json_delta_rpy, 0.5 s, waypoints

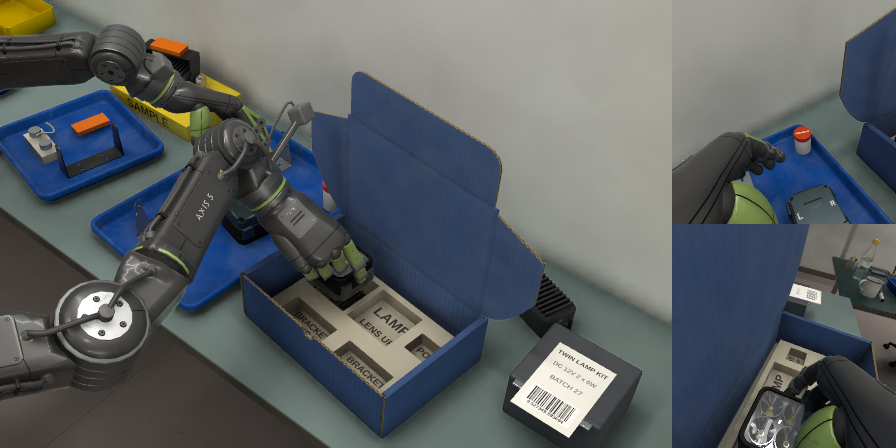R 696 -183 81, 40 7 -92, 15 -99 -1, 40, tips 15 10 125, 15 84 125, 6 45 63, -10 43 56, -22 42 50. L 668 51 105, 1 -49 -87, -100 -2 0, 95, tips 15 9 124, 21 -101 126, 4 -102 125, -13 -103 121, -28 -101 104. Base. Camera 223 -862 913, 42 61 -68, 83 -56 1

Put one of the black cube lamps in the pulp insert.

{"right": {"position": {"x": 3.2, "y": 1.2, "z": -4.3}, "rotation": {"roll": -0.1, "pitch": -0.1, "yaw": 0.2}, "grip": 0.25, "thumb": {"thumb_x": 2.2, "thumb_y": 29.5, "thumb_z": -5.1}, "index": {"index_x": 3.1, "index_y": -30.7, "index_z": -5.9}, "middle": {"middle_x": 0.0, "middle_y": 0.0, "middle_z": -0.1}, "ring": {"ring_x": -0.1, "ring_y": 0.2, "ring_z": -0.1}, "little": {"little_x": 0.4, "little_y": 0.0, "little_z": -0.1}}, "left": {"position": {"x": -0.2, "y": -0.2, "z": -0.1}, "thumb": {"thumb_x": 0.1, "thumb_y": -0.1, "thumb_z": 0.0}, "index": {"index_x": -0.1, "index_y": 0.0, "index_z": 0.3}, "middle": {"middle_x": 0.0, "middle_y": -0.4, "middle_z": -0.5}, "little": {"little_x": -0.1, "little_y": -0.9, "little_z": -0.2}}}
